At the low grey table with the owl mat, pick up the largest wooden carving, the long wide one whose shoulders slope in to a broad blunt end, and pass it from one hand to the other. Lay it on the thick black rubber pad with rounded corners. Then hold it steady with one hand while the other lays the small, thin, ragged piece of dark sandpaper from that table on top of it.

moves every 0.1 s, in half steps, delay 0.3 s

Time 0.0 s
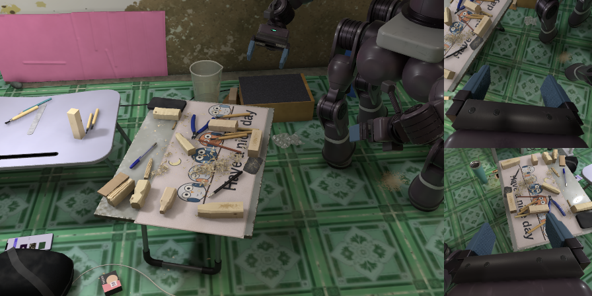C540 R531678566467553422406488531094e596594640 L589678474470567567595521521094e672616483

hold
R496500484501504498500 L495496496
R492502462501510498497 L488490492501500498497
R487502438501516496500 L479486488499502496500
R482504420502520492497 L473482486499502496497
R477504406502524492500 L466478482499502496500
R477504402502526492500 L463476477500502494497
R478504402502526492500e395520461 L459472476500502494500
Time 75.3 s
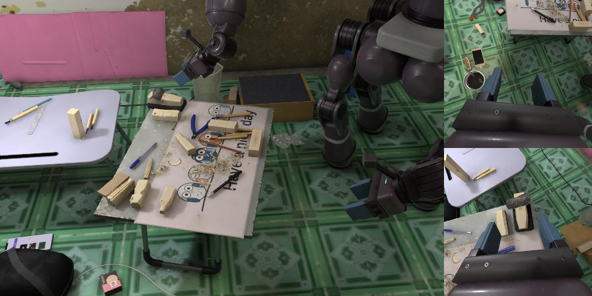C540 R464695576426564520527501596072e511598620 L568686425430566529539500592057e678625432

hold
hold
hold
hold
hold
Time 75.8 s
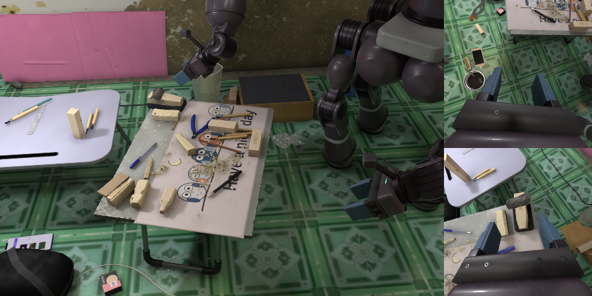C540 R464695576426565520527501596072e511598620 L568686424430566529539500592057e678625432

hold
hold
hold
hold
hold
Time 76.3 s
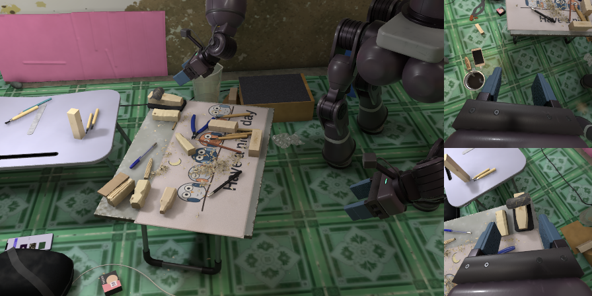C540 R464695576426565520527501596072e511598620 L568686425430566529539500592057e678625432

hold
hold
hold
hold
hold
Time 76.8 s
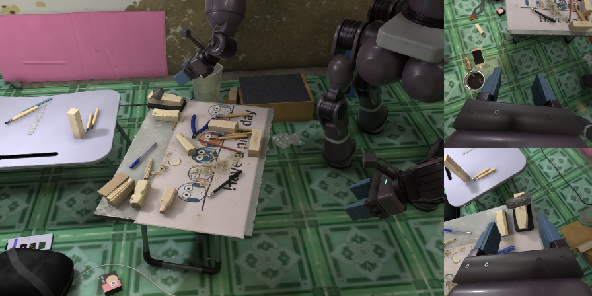C540 R464695576426565520527501596072e511598620 L568686425430566529539500592057e678625432

done
